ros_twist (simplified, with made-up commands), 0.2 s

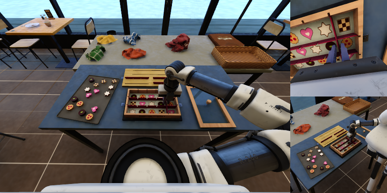R 596 -123 19, 1 0 -100, -1 -100 0, 15. Base. Head 0 52. Camera 246 0 510, 62 0 -78, 0 -100 0

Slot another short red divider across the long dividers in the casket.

twist: {linear: {x: 0.051, y: 0.041, z: 0.134}, angular: {x: 0.00, y: 0.04, z: -0.35}}
gripper: {position: 0.015}
cmd_vel: {linear: {x: 0.000, y: 0.000}, angular: {z: 0.00}}
head: {pan: 0.00, tilt: 0.00}
